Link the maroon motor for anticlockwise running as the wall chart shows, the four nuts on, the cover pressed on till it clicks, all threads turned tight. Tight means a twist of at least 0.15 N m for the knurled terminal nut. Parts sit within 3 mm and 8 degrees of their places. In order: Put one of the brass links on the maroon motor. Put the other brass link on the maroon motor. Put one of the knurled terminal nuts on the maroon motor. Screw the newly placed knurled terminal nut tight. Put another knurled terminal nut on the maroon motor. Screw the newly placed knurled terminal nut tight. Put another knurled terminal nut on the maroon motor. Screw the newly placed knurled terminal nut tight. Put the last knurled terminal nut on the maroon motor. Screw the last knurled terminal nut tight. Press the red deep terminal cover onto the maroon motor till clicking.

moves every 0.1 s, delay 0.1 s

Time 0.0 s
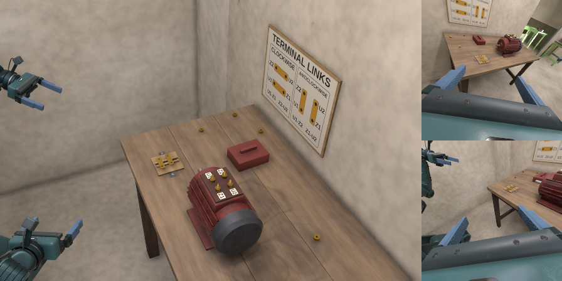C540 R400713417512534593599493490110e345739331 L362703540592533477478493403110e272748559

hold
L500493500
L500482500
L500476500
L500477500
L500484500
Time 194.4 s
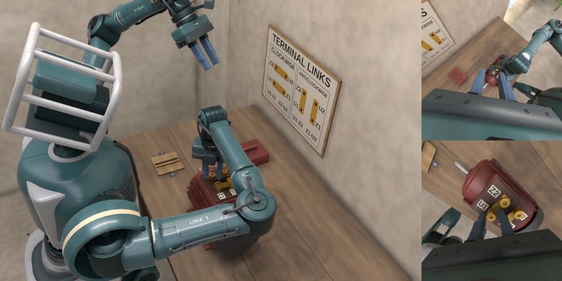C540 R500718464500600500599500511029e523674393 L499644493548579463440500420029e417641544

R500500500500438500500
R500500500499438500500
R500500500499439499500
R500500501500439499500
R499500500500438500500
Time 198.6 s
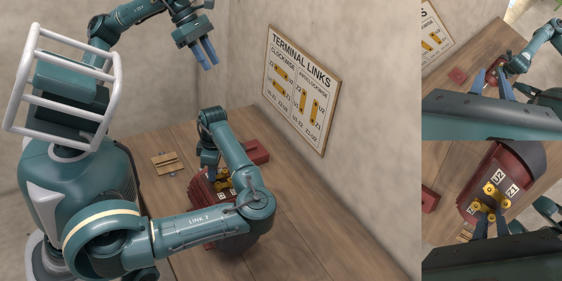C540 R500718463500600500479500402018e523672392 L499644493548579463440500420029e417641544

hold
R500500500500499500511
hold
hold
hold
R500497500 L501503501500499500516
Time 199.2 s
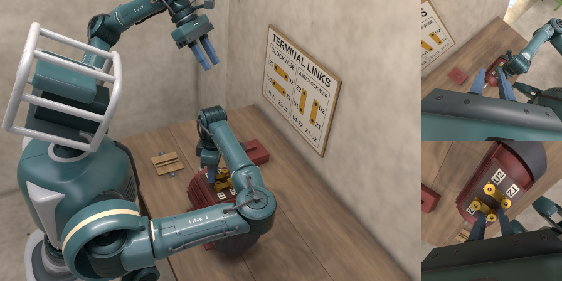C540 R500718463500600499480499402029e523672392 L499644493548579463440500420029e417641544

R501485500 L505513506500496500500
R505474497501498499500 L511526512500492500500
R521471488502489494500 L517540519500487499500
R537476477504478488500 L520549523500484499500
R549487469506471484500 L521554525500483499500
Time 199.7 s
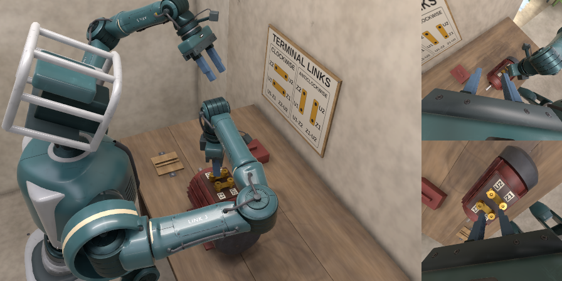C540 R508707459508600504496504400029e524667385 L506659500555579472454500411045e414647547

R553497466507468483500 L522555525500482499500e495515507
R554507467507467483500 L522556526500482499500e498513505
R552514468507467483500 L521556526500482499500
R551519468507467482500 L521557527500481499500
R549520469507468482500 L521556526501481499500
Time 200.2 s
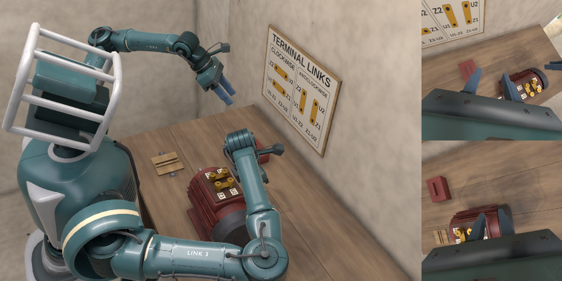C540 R536711442528591529553510416029e523674352 L517689514562578491486500401045e415655550

R545520471506470483500 L521556526501482499500
R540518474506473485500 L521556527500482498500e518513499
R531514480504479488500 L520556527500482498500e520513498
R521509486503486492500 L520555527501482499500
R510504493502492496500 L520555527501482499500
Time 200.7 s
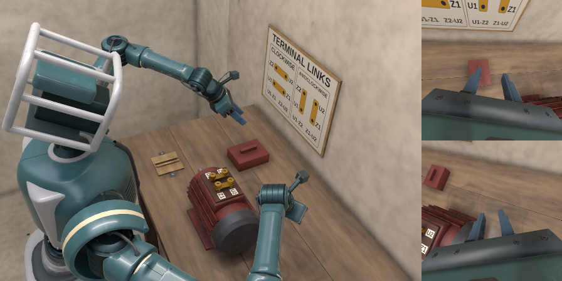C540 R555719430532580551585501447029e514681331 L528718527563576512518501402045e424663549

L520556526500482499500
R500500500 L518553523500483499500e529523491
L514548519501486499500e524521491
L508537512501492499500
L504526506
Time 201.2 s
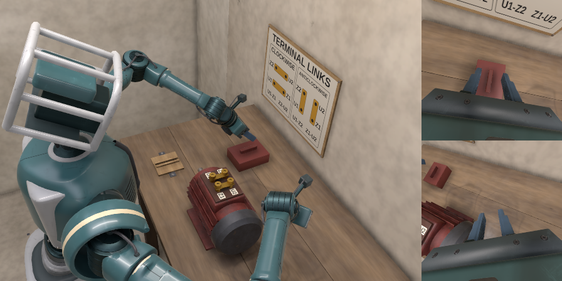C540 R556720429531579552586500449029e513682330 L536744537559575528543500410045e437675546

L502512502
hold
hold
L500501499500500500495
L499507497
L499514494
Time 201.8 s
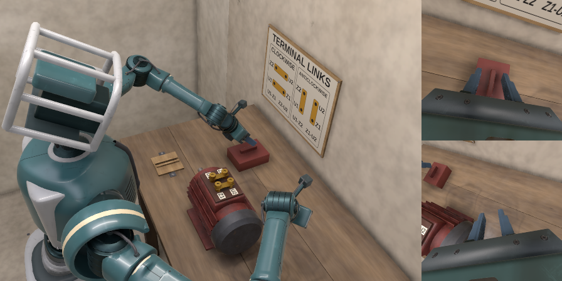C540 R555720429531579552586500449029e514682330 L537748538559575529543500410040e438678545

L500517494500501500500
L500515496
L500513498
L499511500
L500507501
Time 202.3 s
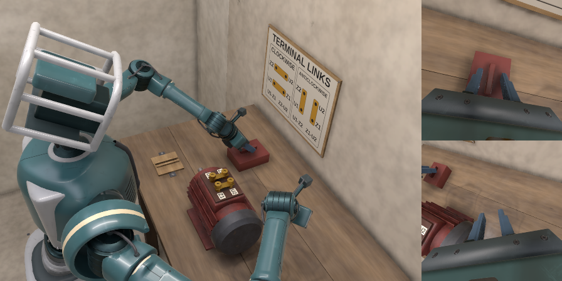C540 R555719429531579552586500449029e514682330 L536756535560575528542500409040e440682544

hold
hold
L499500499500500500460
hold
L500501500
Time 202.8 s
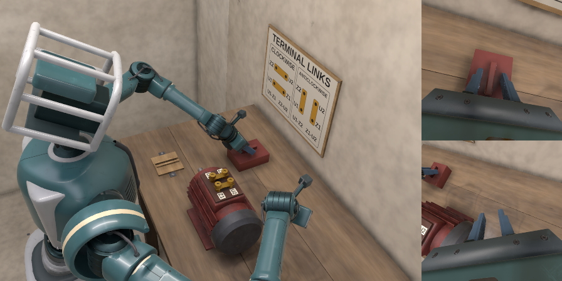C540 R555720429531579552586500449029e514682330 L536757535560575528542500409033e440682544

hold
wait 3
L500500500
hold
hold
L500486499e497489502
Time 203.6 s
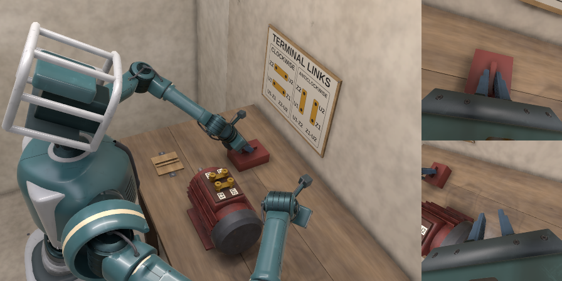C540 R555720429531579552586500449029e514682330 L536757536560575528543500410014e440682544

L498470496500502500500e493480505
L494455486500512500500e482473509
L487450474500523500500e473471512
L483446466500531499500e467469512
L479446462500534500500
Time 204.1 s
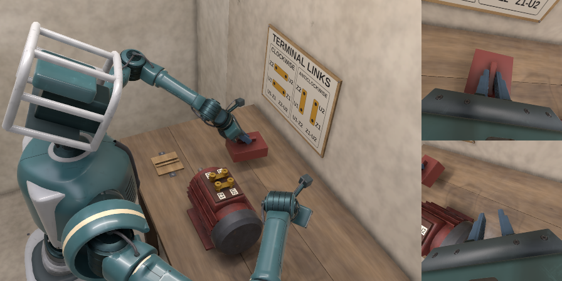C540 R555720430531579552586500449029e514682330 L531736526565575510515500401014e430669549

R500500500 L479446460500534500500
L478446460500534499500
L477447460499535499500
L476448458499536499500
L472455454500537500500
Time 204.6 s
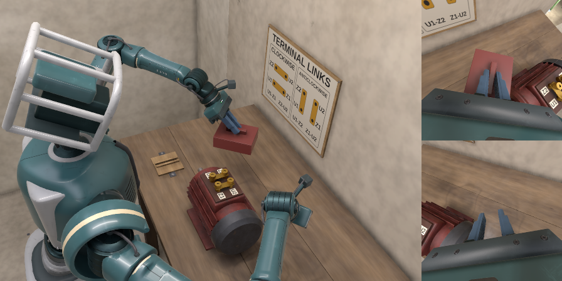C540 R555720430531579552586500449029e514682330 L519709506558575470454500411014e417661551

L468464450500537500500
L466478448500536499500
L467490450500533499500
L473498460500526500500e509500498
L481501472499518500500
